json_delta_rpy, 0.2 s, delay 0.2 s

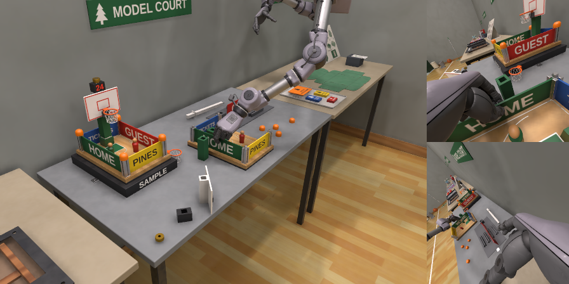R 349 -212 410, -57 67 -48, 82 38 -43, 96, tips 15 -12 123, 26 105 124, 5 106 125, -16 106 122, -40 102 103. L 369 674 83, 32 -6 -95, -37 -93 -7, 0, tips 15 -40 124, 21 -54 125, 5 -54 125, -12 -42 56, -28 -39 51. Base. Camera 20 1845 753, 26 -83 -49, -95 -31 1

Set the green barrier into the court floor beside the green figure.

{"left": {"position": {"x": 0.4, "y": 0.2, "z": 1.2}, "grip": 0.02, "thumb": {"thumb_x": -0.1, "thumb_y": 1.4, "thumb_z": -0.1}, "index": {"index_x": 0.1, "index_y": -1.3, "index_z": 0.4}, "middle": {"middle_x": 0.0, "middle_y": -1.2, "middle_z": 0.4}}}
